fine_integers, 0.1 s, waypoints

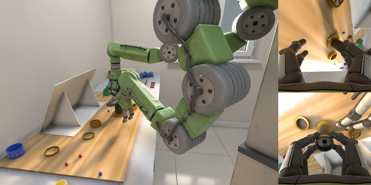R 596 115 951, 0 0 -100, -37 93 0, 24, tips 19 -20 145, 18 20 146, -18 22 146, -18 -22 146. L 492 155 886, 55 -11 -82, 83 4 55, 100, tips 19 58 147, 18 -58 147, -18 -58 147, -18 58 147. Base. Camera -160 513 1260, 76 -56 -34, -60 -80 -2
59563,11532,95073,5992,-30806,13,2409,1866,-2013,14543,1842,1996,14568,-1842,2218,14568,-1842,-2224,14570,49179,15485,88564,18310,18507,4424,9986,1882,5801,14664,1842,-5786,14686,-1842,-5787,14683,-1842,5798,14671,0,0,0

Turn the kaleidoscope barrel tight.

59475,11436,94781,-4886,-31001,26,927,1751,760,13209,2242,-2095,12222,-1442,-2077,12031,-1442,2046,12128,50991,12470,86986,11053,21308,4332,9992,1877,5813,14661,1842,-5817,14682,-1842,-5816,14679,-1842,5822,14668,1,-9,1
